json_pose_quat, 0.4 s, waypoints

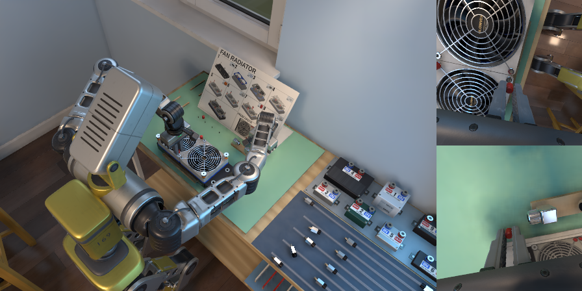R 608 -152 810, 0 0 -100, 4 100 0, 11. L 355 68 896, 0 0 -100, -100 5 0, 11. Base. Camera -138 -571 1938, 46 41 -79, 66 -75 0
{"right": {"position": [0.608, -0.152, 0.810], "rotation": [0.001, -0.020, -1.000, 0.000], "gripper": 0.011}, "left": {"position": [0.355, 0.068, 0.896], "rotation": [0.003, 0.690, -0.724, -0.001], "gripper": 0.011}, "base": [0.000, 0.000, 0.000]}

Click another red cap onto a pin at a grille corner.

{"right": {"position": [0.608, -0.152, 0.809], "gripper": 0.000}, "left": {"position": [0.355, 0.069, 0.879], "gripper": 0.000}}
